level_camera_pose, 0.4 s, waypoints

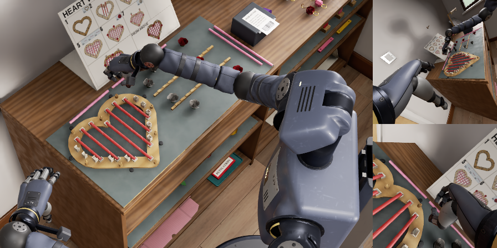R -139 1569 1208, -5 100 2, -90 -5 43, 6, tips 17 31 106, 18 62 107, 6 43 75, -10 40 66, -21 39 60. L -271 1373 685, 8 91 40, -8 40 -91, 96, tips 15 12 123, 21 -106 124, 4 -106 125, -13 -107 122, -28 -104 102. Camera 1621, 5 83 56, 100 -5 0
R465892552495600502410495543006t500500500i500500500m500500500r500500500l500500500 L432843421508591540492540409096t500500500i500500500m500500500r500500500l500500500

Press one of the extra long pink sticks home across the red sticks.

R471894566495600503424494565007t500499500i500501500l500500499
